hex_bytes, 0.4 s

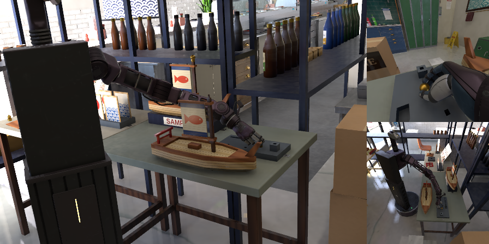R 263 577 1475, 64 74 18, 27 0 -96, 17, tips 13 24 104, 20 52 105, 5 54 105, -8 34 53, -17 33 48. Base. Camera 629, -3 30 95, 100 8 0

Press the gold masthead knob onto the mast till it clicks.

8278037D5800800800FBE8008008008008008008008008007F68057D27FA8077D3800800800
